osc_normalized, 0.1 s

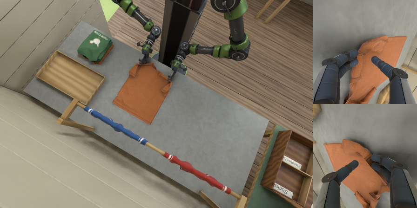R 287 -99 43, 60 0 -80, -80 0 -60, 30, tips 0 -24 145, 12 23 146, -12 23 146. L 287 145 43, 60 1 -80, 80 0 60, 30, tips 0 24 145, 12 -23 147, -12 -23 147. Base. Camera 781 250 1157, -23 -8 -97, -50 86 5

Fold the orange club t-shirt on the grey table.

[0.020, 0.007, 0.029, 0.013, 0.097, -0.004, 0.52, 0.000, 0.000, 0.000, 0.000, 0.000, 0.000, 0.000, 0.000, 0.000, 0.027, -0.013, 0.029, 0.001, 0.091, 0.001, 0.52, 0.000, 0.000, 0.000, 0.000, 0.000, 0.000, 0.000, 0.000, 0.000, 0.000, 0.000, 0.000]
